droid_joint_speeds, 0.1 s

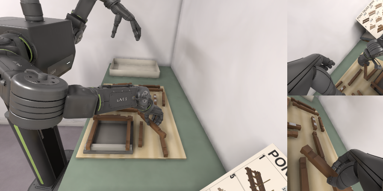R joints 90 39 -109 97 73 -36 22, 557 -83 99, 1 0 -100, 70 72 0, 13, tips 13 26 105, 18 51 105, 3 52 105, -11 50 103, -23 47 92. L joints 154 23 -112 114 109 -71 83, 411 17 428, 0 0 -100, -100 0 0, 81, tips 13 10 103, 18 -89 104, 3 -90 105, -11 -90 102, -24 -88 86. Torso joints 771. Base. Camera 557 -619 556, -7 85 -52, 99 13 8

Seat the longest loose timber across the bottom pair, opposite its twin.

[-0.12, 0.60, 0.23, 0.38, 1.13, -0.34, -2.08, 1.00, 0.000, 0.000, 0.000, 0.000, 0.000, 0.000, 0.000, 0.000, 0.000, 0.000, 0.000, 0.000, 0.000, 0.000, 0.000, 0.00, 0.00, 0.00, 0.00, 0.00, 0.00, 0.00, 0.00, 0.000, 0.000, 0.000, 0.000, 0.000, 0.000, 0.000, 0.000, 0.000, 0.000, 0.000, 0.000, 0.000, 0.000, 0.000, 0.000, 0.000, 0.000, 0.00]
